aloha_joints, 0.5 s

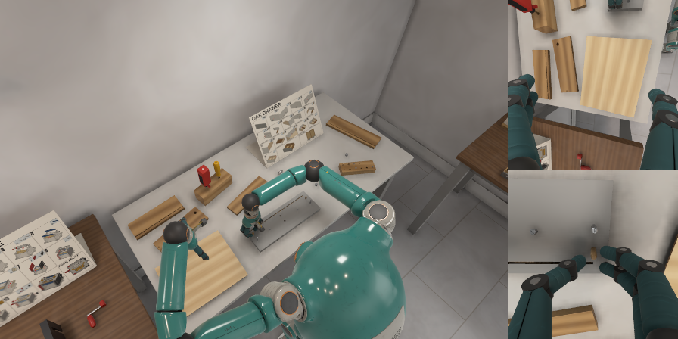R joints 99 25 -76 89 83 -85 -7, 433 66 48, -3 2 -100, -5 100 2, 16, tips 0 -18 146, 12 17 146, -12 15 146. L joints 143 109 -97 117 116 -84 37, 420 331 336, 28 -23 -93, -96 -2 -28, 126, tips 0 80 143, 12 -79 144, -12 -79 144. Torso joints 431. Base. Camera -112 448 1403, 48 -36 -80, -61 -79 -2
[2.492, 1.910, -1.692, 2.038, 2.030, -1.462, 0.642, 1.00, 0.000, 0.080, 0.143, 0.012, -0.079, 0.144, -0.012, -0.079, 0.144, 1.735, 0.431, -1.325, 1.557, 1.455, -1.492, -0.130, 0.13, 0.000, -0.018, 0.146, 0.012, 0.017, 0.146, -0.012, 0.015, 0.146, 0.431, 0.000, 0.000, 0.000]

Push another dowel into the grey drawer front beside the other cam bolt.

[2.492, 1.910, -1.692, 2.038, 2.030, -1.462, 0.642, 1.00, 0.000, 0.080, 0.143, 0.012, -0.079, 0.144, -0.012, -0.079, 0.144, 1.757, 0.424, -1.312, 1.564, 1.466, -1.513, -0.112, 0.13, 0.000, -0.018, 0.146, 0.012, 0.017, 0.147, -0.012, 0.016, 0.146, 0.431, 0.000, 0.000, 0.000]
